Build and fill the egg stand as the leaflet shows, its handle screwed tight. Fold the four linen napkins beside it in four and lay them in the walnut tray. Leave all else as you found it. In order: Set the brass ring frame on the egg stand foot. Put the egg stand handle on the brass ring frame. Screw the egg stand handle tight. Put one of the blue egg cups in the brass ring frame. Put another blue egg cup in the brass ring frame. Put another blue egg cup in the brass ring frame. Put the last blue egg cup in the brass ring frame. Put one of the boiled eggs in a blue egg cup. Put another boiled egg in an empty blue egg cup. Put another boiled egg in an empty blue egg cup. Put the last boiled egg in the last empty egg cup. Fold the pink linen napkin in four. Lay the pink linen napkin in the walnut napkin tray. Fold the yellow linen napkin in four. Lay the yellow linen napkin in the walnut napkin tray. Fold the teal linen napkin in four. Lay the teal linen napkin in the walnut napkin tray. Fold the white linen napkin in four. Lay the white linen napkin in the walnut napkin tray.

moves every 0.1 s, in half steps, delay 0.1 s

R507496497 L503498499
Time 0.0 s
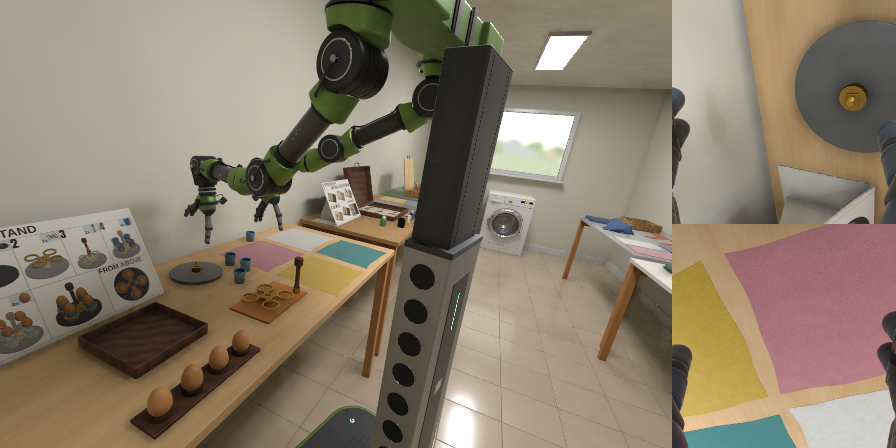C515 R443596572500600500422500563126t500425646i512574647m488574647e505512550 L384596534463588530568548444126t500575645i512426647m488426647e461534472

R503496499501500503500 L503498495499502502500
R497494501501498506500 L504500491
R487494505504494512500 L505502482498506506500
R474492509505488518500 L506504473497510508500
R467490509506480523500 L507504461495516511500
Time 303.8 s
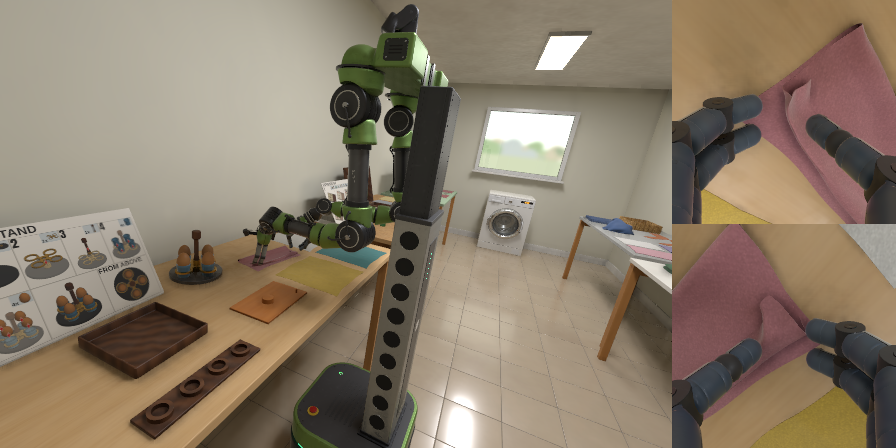C515 R471630605478597513591516537030t500476646i512523646m488523647e584572588 L436630556478596516478480596030t500524646i512477646m488477647e527573487

R489490509495458482500 L488490507485536487500
R487492508495458482500 L486492507485536487500
R486492510495458482500 L484492509486538488500
R485494512495460482500 L484494509486536488500
R485494512495460482500 L484494509486536488500
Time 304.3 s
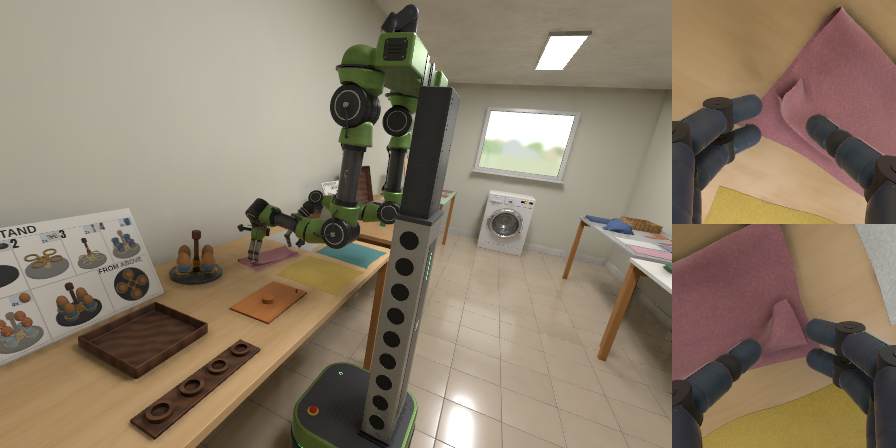C515 R468629607488599505577506563030t500476646i512523646m488523647e571574590 L434629557490599509504491600030t500524646i512477646m488477647e515574494

R485494512497464483500 L484494509486532488500
R487494508497468486500 L487494508488528489500
R491496506498476489500 L491496506491520492500
R495498504498482492500 L495498504494514494500
R498498503
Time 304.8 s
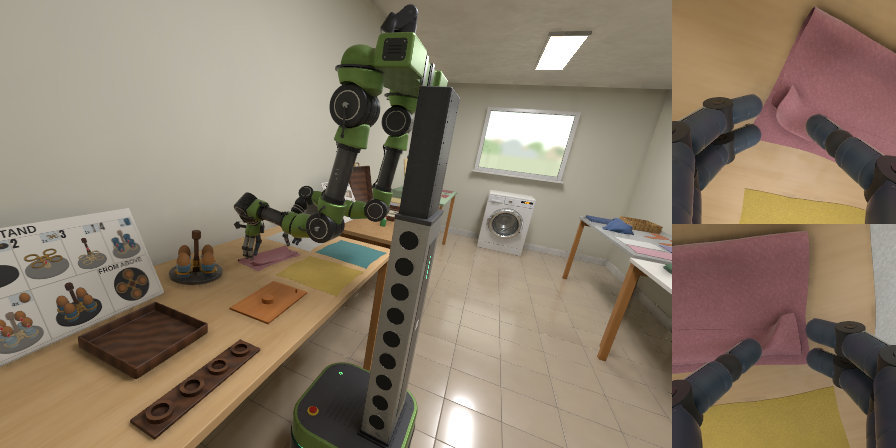C515 R465628609498600500559501581030t500476646i512523646m488523647e558574594 L430628559499600501526499597030t500524646i512477646m488477647e503573500

hold
hold
hold
R501502498 L500502500
R501508498 L499506502
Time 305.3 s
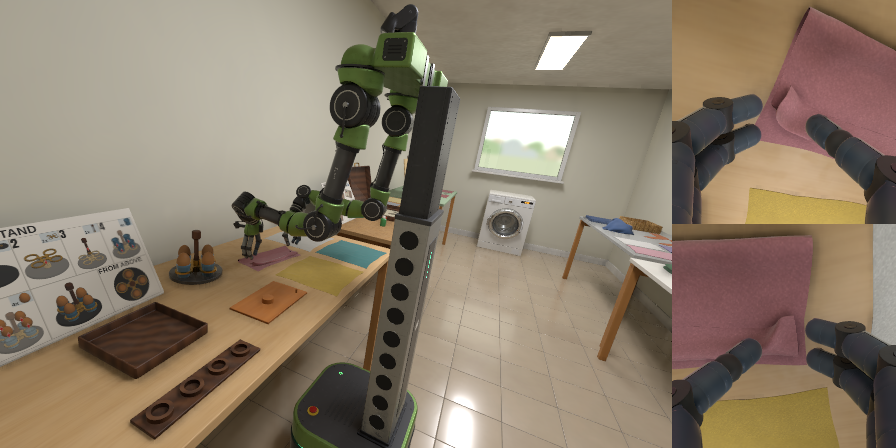C515 R465628609500600500555500583030t500476646i512523646m488523647e556573595 L430628559500600500529500596030t500524646i512477646m488477647e501572501

R500516500 L499514504
R500522500 L498522506
R500526500 L500526507
R500530500 L498530506
R499530502 L500530507
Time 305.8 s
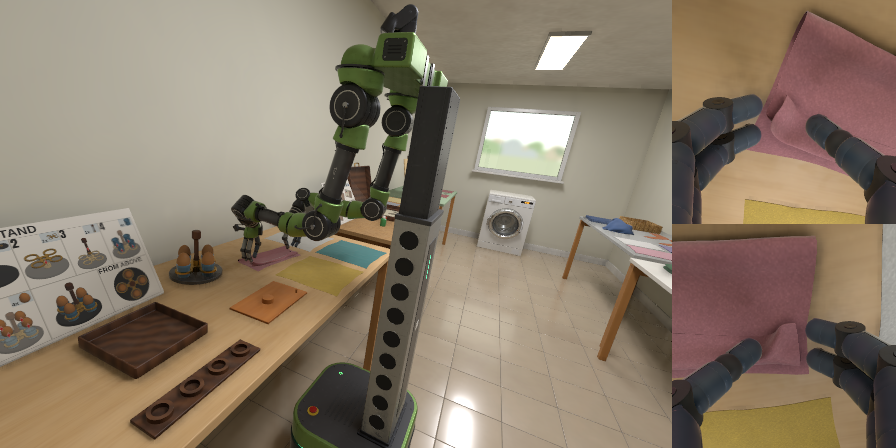C515 R464632609500600500555500583030t500476646i512523646m488523647e556573595 L429632560500600500529500596030t500524646i512477646m488477647e500572502

R500528500 L498528506
R500522500 L498520506
R500516500 L499514504
hold
hold
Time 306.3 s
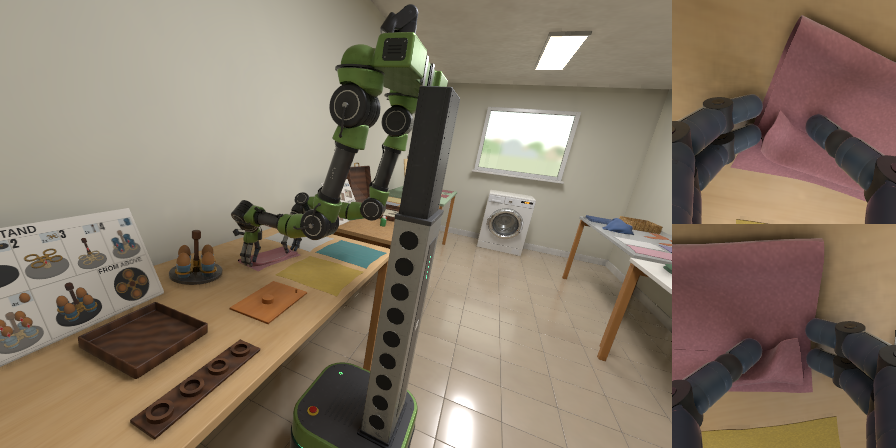C515 R464637610500600500555500583030t500476646i512523646m488523647e555573595 L429637562500600500529500596030t500524646i512477646m488477647e499572503

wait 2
Rt500506500i500496500m500495500 L497500501t500494500i500505500m500505500
L494500501
Rt500506500m500495500 L493498503t500494500m500505500
Rt500506500i500496501m500495500 L497498501t500494500i500505500m500505500
Rt500506500i500496501m500495500 Lt500494500i500505500m500505500
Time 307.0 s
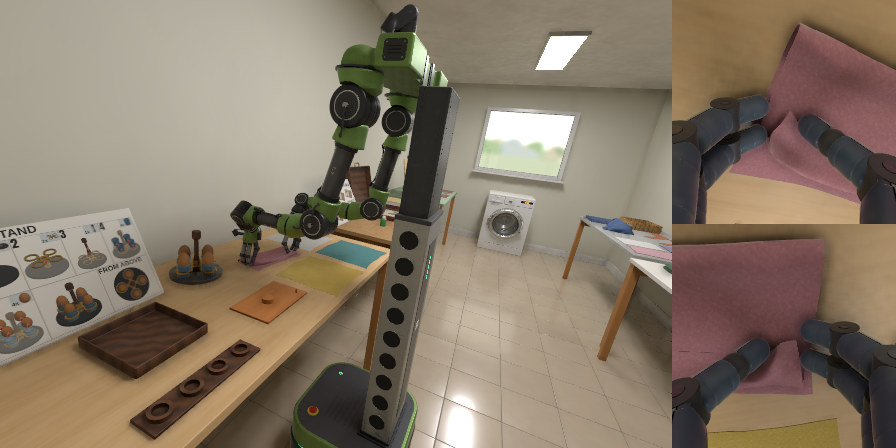C515 R464638610500600500555500583020t500482646i512519646m488518647e555573595 L428637562500600500528500596019t500518646i512481646m488482647e498572503

R503496499t500506500i500495500m500495500 Lt500494500i500505500m500505500
Rt500506500i500494500m500495500 Lt500494500i500505500m500505500
Rt500506500i500494500m500495500 Lt500494500i500505500m500505500
Rt500506500i500494500m500495500 Lt500494500i500505500m500506500
Rt500506500i500494500m500495500 Lt500494500i500505500m500506500
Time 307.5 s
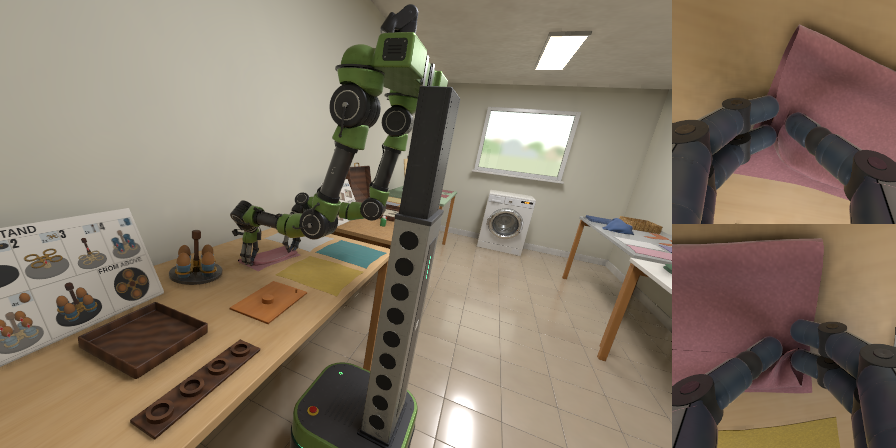C515 R464637610500600500555500583003t500491646i512512647m488511647e555573595 L428637562500600500529500596003t500509646i512489647m488489647e498572503

Rt500506500i500494500m500495500 Lt500494500i500505500m500506500
Rt500505500i500494500m500495500 Lt500495500i500505500m500506500
Ri500494500m500494500 Li500505500m500506500
Rt500503499i500493499m500493499 Lt500497499i500506500m500507499
Rt500507497i500495498m500494498 Li500507500
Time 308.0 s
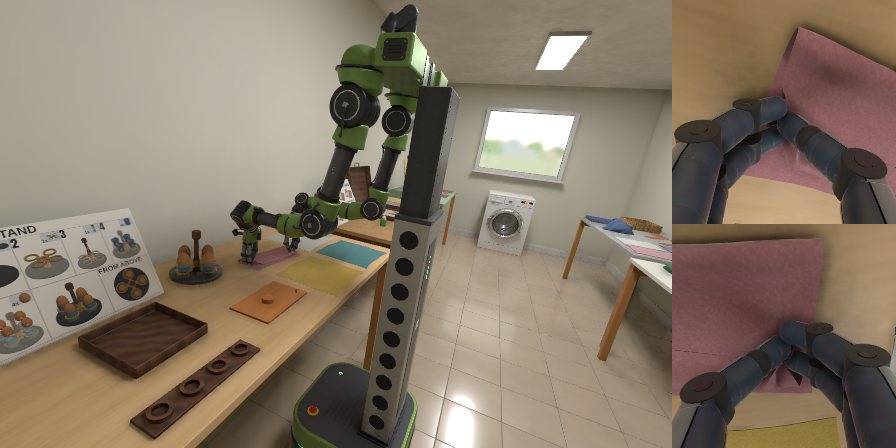C515 R464637610500600500555500583000t500496647i512505648m488507648e555573595 L428637562500600500529500596000t500504647i512494648m488494648e498572503

Rt500516492i500488494m500487494 Lt500488494i500508496m500510495
Rt500524485i500482490m500481489 Lt500480488i500515491m500516491
Rt500526483i500481489m500479488 Lt500474483i500519488m500521488
hold
Rt500523485
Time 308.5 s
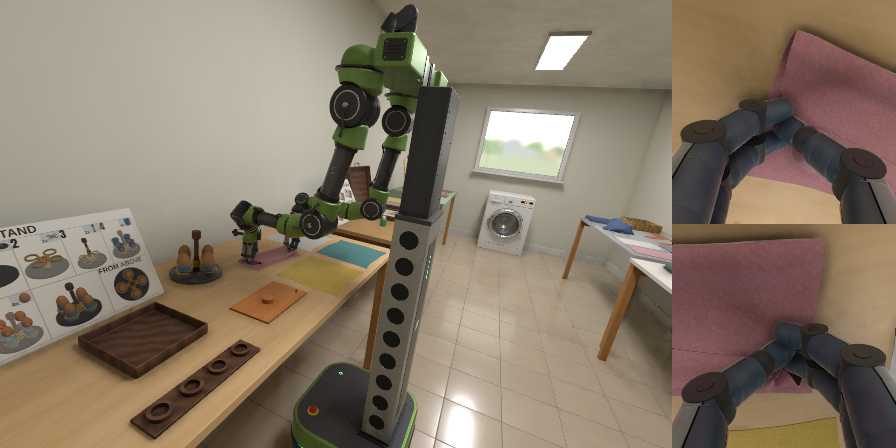C515 R464637610500600500555500583000t500499645i512502646m488505647e555573595 L428637562500600500529500596000t500500644i512498646m488498647e498572503

Rt500522486 Lt500478486
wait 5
R501500498
hold
R501496498 L503496499
R502492501 L501492498
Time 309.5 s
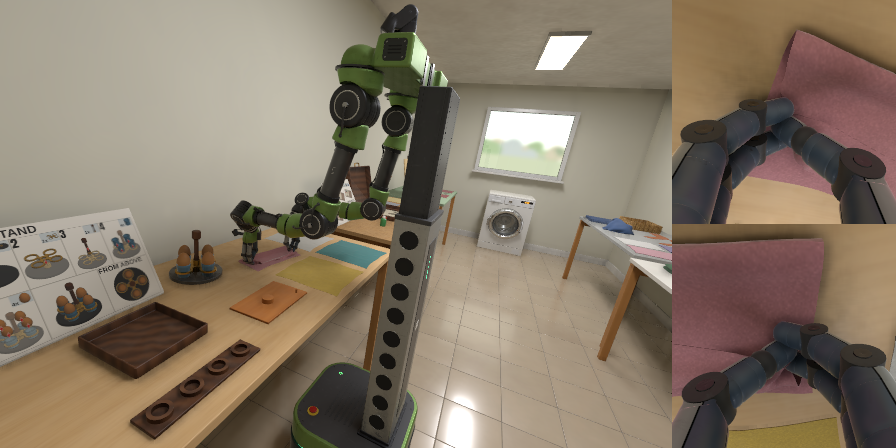C515 R464637610500600500555500583000t500500644i512502646m488505647e555573595 L428637562500600500529500596000t500500644i512498646m488499646e498572503

R502484501 L501486498
R503480499 L501480498
R503476499 L501474498
R503474499 L501472498
R502474501 L501474498
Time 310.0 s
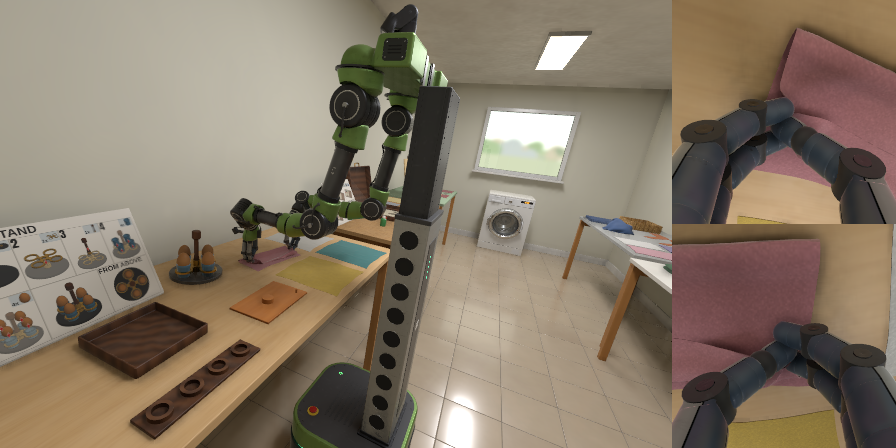C515 R464634610500600500555500583000t500500644i512502646m488505647e555573595 L428635562500600500529500596000t500500644i512498646m488499646e498572503

R502476501 L501476498i500517491
R502482501 L501482498
R503488499 L501486498
hold
R501496498 Lt500506501i500498500m500497500
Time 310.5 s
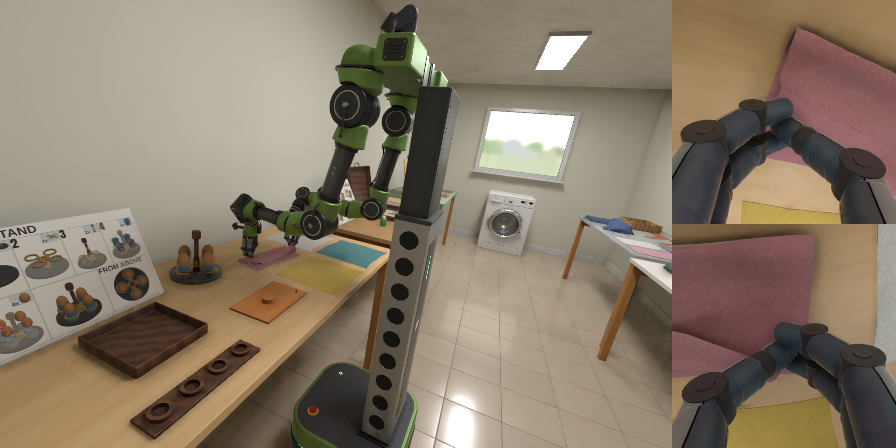C515 R464630610500600500555500583000t500500644i512502646m488505647e555573595 L428630562500600500528500596000t500500644i512498646m488499646e498572503

hold
Li500499500m500498500
Lt500494497i500506498m500505498
Lt500494497i500505498m500504498
Lt500499500i500501500m500501500
Lt500501500m500499500
hold
Li500500499
hold
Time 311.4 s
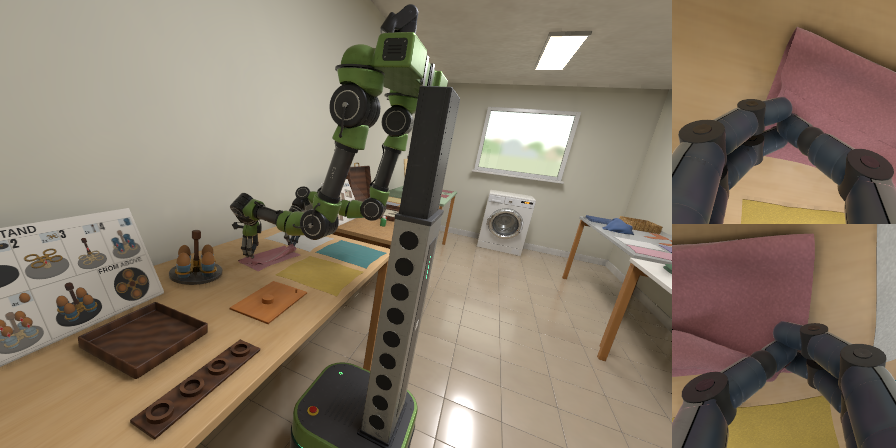C515 R464630610500600500555500583000t500500644i512502646m488505647e555573595 L428630562500600500529500596000t500504644i512496646m488497646e498572503

Lt500499500i500501500m500501500
L503500499502502501500i500501500
hold
L505502503500506500500t500501500i500500499m500499500
L507504504500508500500t500505500i500496500m500496500
L509506508500512500500t500510501i500491501m500491501
L512506508500512500500t500513501i500488501m500487501
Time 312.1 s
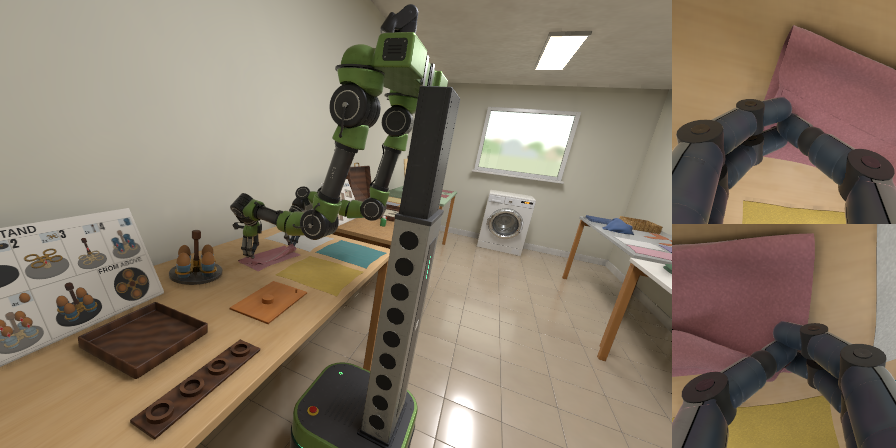C515 R464630610500600500555500583000t500500644i512502646m488505647e555573595 L428630562500600500531500595000t500505644i512496646m488496646e498572503

L510506509500514500500t500509501i500491501m500491501
L512506508500512500500t500508500i500492500m500491500
L510506507500512500500t500505500i500494500
L508504506
L505502503500506500500i500498500
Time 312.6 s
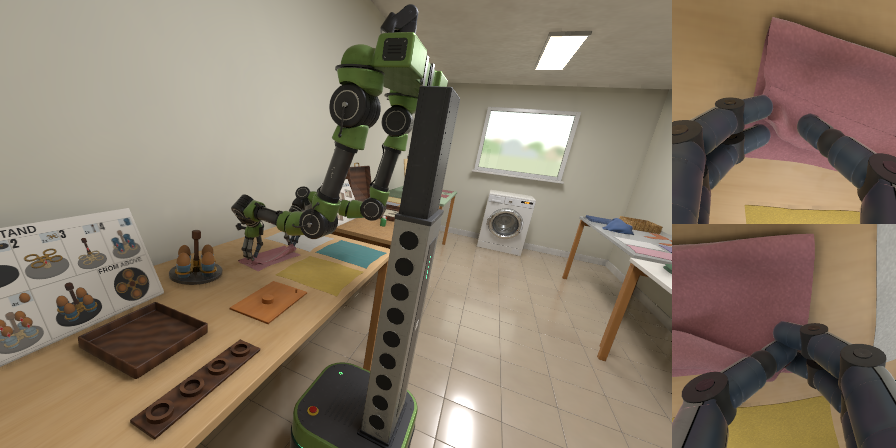C515 R464630610500600500555500583000t500500644i512502646m488505647e555573595 L430632564500600500540500592019t500519645i512483647m488483647e498571504

L503500502
hold
hold
hold
L503500499500502500500
L503504499500504500500
